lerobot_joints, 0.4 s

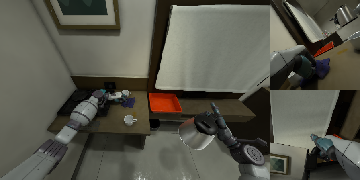R joints -6 25 27 116 124 -43 27, 505 -373 1013, 34 89 32, 94 -28 -21, 0, tips 83 118 99, 31 46 76, 7 56 74. L joints 49 28 -26 72 104 -60 -79, 768 124 794, 18 -54 -82, -26 78 -57, 0, tips 20 -56 151, 33 -69 157, 5 -67 156. Torso joints 496. Base. Head 2 42. Camera 186 1 1471, 74 3 -67, 4 -100 0
{"right_j1.pos": -5.6, "right_j2.pos": 25.0, "right_j3.pos": 26.7, "right_j4.pos": 116.3, "right_j5.pos": 124.2, "right_j6.pos": -42.8, "right_j7.pos": 26.6, "right_grip.pos": 0, "right_thumb_x.pos": 83.2, "right_thumb_y.pos": 117.8, "right_thumb_z.pos": 98.6, "right_index_x.pos": 30.8, "right_index_y.pos": 46.4, "right_index_z.pos": 75.6, "right_middle_x.pos": 6.5, "right_middle_y.pos": 56.1, "right_middle_z.pos": 73.8, "left_j1.pos": 49.1, "left_j2.pos": 28.1, "left_j3.pos": -26.4, "left_j4.pos": 72.4, "left_j5.pos": 104.5, "left_j6.pos": -59.6, "left_j7.pos": -79.1, "left_grip.pos": 0, "left_thumb_x.pos": 20.1, "left_thumb_y.pos": -55.6, "left_thumb_z.pos": 150.6, "left_index_x.pos": 32.7, "left_index_y.pos": -68.7, "left_index_z.pos": 156.6, "left_middle_x.pos": 4.7, "left_middle_y.pos": -67.0, "left_middle_z.pos": 156.5, "t1.pos": 496.2, "forward.pos": 0.0, "left.pos": 0.0, "turn_left.pos": 0.0, "pan.pos": 2.1, "tilt.pos": 42.0}

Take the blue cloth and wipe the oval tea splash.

{"right_j1.pos": -6.3, "right_j2.pos": 26.3, "right_j3.pos": 26.5, "right_j4.pos": 117.3, "right_j5.pos": 123.5, "right_j6.pos": -41.3, "right_j7.pos": 28.9, "right_grip.pos": 0, "right_thumb_x.pos": 82.9, "right_thumb_y.pos": 117.8, "right_thumb_z.pos": 98.8, "right_index_x.pos": 32.0, "right_index_y.pos": 48.9, "right_index_z.pos": 73.1, "right_middle_x.pos": 6.7, "right_middle_y.pos": 58.4, "right_middle_z.pos": 70.3, "left_j1.pos": 49.3, "left_j2.pos": 28.5, "left_j3.pos": -26.6, "left_j4.pos": 72.6, "left_j5.pos": 103.7, "left_j6.pos": -59.8, "left_j7.pos": -78.2, "left_grip.pos": 0, "left_thumb_x.pos": 24.0, "left_thumb_y.pos": -75.7, "left_thumb_z.pos": 141.8, "left_index_x.pos": 28.9, "left_index_y.pos": -42.9, "left_index_z.pos": 146.1, "left_middle_x.pos": 6.8, "left_middle_y.pos": -52.8, "left_middle_z.pos": 149.9, "t1.pos": 495.5, "forward.pos": -0.1, "left.pos": 0.0, "turn_left.pos": 0.0, "pan.pos": 2.1, "tilt.pos": 42.0}
